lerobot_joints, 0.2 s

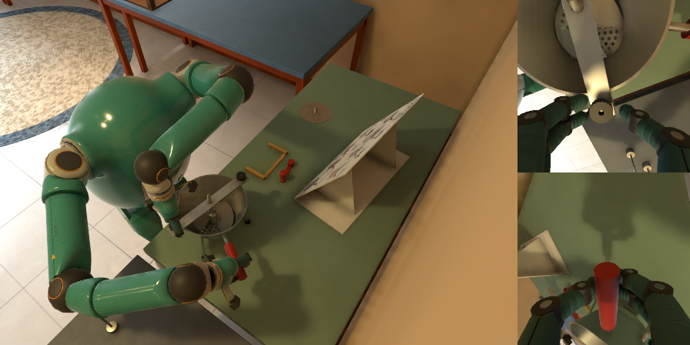R joints 86 55 -37 81 105 -88 154, 567 -114 131, -2 60 -80, -33 -76 -56, 9, tips 0 -11 145, 12 11 147, -12 18 147. L joints 141 21 -85 82 -58 84 67, 371 -147 174, -1 0 -100, 93 -37 -1, 37, tips 0 28 146, 12 -26 146, -12 -27 146. Torso joints 427. Base. Camera 850 -355 967, -41 47 -78, 77 64 -2
{"right_j1.pos": 86.3, "right_j2.pos": 54.7, "right_j3.pos": -37.2, "right_j4.pos": 81.4, "right_j5.pos": 105.2, "right_j6.pos": -88.1, "right_j7.pos": 153.7, "right_grip.pos": 7, "right_thumb_x.pos": 0.0, "right_thumb_y.pos": -11.2, "right_thumb_z.pos": 145.2, "right_index_x.pos": 11.5, "right_index_y.pos": 10.9, "right_index_z.pos": 146.7, "right_middle_x.pos": -11.5, "right_middle_y.pos": 18.3, "right_middle_z.pos": 146.6, "left_j1.pos": 141.3, "left_j2.pos": 21.4, "left_j3.pos": -84.8, "left_j4.pos": 82.4, "left_j5.pos": -58.3, "left_j6.pos": 84.2, "left_j7.pos": 66.9, "left_grip.pos": 29, "left_thumb_x.pos": 0.0, "left_thumb_y.pos": 27.5, "left_thumb_z.pos": 145.8, "left_index_x.pos": 11.5, "left_index_y.pos": -26.5, "left_index_z.pos": 146.2, "left_middle_x.pos": -11.5, "left_middle_y.pos": -26.5, "left_middle_z.pos": 146.3, "t1.pos": 427.2, "forward.pos": 0.0, "left.pos": 0.0, "turn_left.pos": 0.0}

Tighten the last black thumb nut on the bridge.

{"right_j1.pos": 86.2, "right_j2.pos": 54.8, "right_j3.pos": -37.2, "right_j4.pos": 81.5, "right_j5.pos": 105.3, "right_j6.pos": -88.1, "right_j7.pos": 153.8, "right_grip.pos": 0, "right_thumb_x.pos": 0.0, "right_thumb_y.pos": -8.5, "right_thumb_z.pos": 144.0, "right_index_x.pos": 11.5, "right_index_y.pos": 6.8, "right_index_z.pos": 145.0, "right_middle_x.pos": -11.5, "right_middle_y.pos": 12.9, "right_middle_z.pos": 144.9, "left_j1.pos": 144.9, "left_j2.pos": 21.8, "left_j3.pos": -89.6, "left_j4.pos": 82.9, "left_j5.pos": -53.9, "left_j6.pos": 80.5, "left_j7.pos": 92.6, "left_grip.pos": 28, "left_thumb_x.pos": 0.0, "left_thumb_y.pos": 26.1, "left_thumb_z.pos": 145.3, "left_index_x.pos": 11.5, "left_index_y.pos": -25.0, "left_index_z.pos": 146.1, "left_middle_x.pos": -11.5, "left_middle_y.pos": -24.6, "left_middle_z.pos": 146.3, "t1.pos": 427.6, "forward.pos": 0.0, "left.pos": 0.2, "turn_left.pos": 0.0}
